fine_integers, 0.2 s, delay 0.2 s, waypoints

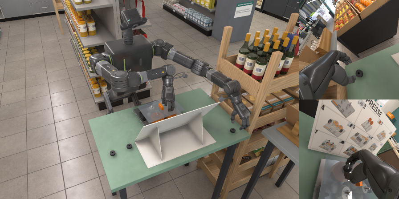R 448 73 97, 0 0 -100, 89 -45 0, 22, tips 14 28 124, 24 65 125, 6 65 125, -10 43 56, -22 42 51. L 728 350 67, 0 0 -100, -99 -13 0, 45, tips 15 -17 124, 23 -76 126, 6 -77 126, -10 -40 66, -22 -39 60. Base. Camera 1319 -508 992, -70 35 -63, 46 89 -1
44803,7257,9700,-26711,-16523,17,2164,1407,2818,12376,2382,6509,12524,600,6454,12453,-969,4284,5592,-2197,4194,5107,72772,35049,6679,23583,-20755,15,4458,1514,-1692,12440,2345,-7600,12582,621,-7700,12581,-989,-3990,6581,-2168,-3857,5957,0,0,0

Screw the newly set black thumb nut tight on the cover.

44732,7425,9722,-29186,-11664,45,2590,1460,2555,12383,2396,6802,12546,596,6705,12472,-981,4244,5609,-2166,4197,5109,72787,35066,6714,23581,-20751,23,4447,1521,-1683,12441,2342,-7605,12579,618,-7705,12578,-989,-3991,6591,-2134,-3858,5900,13,-48,9
